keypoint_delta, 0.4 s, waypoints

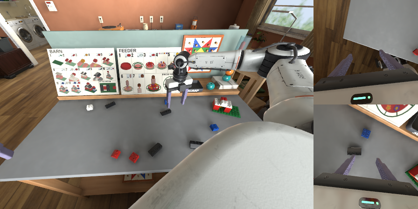R 112 440 469, 1 100 0, 95 0 31, 81. L -520 348 109, 0 100 0, 86 0 51, 106. Base. Head -37 44. Camera 512, 0 69 72, 100 0 0

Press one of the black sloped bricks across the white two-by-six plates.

R444524496502498489493500511 L500500500500500500500500500 B500500500
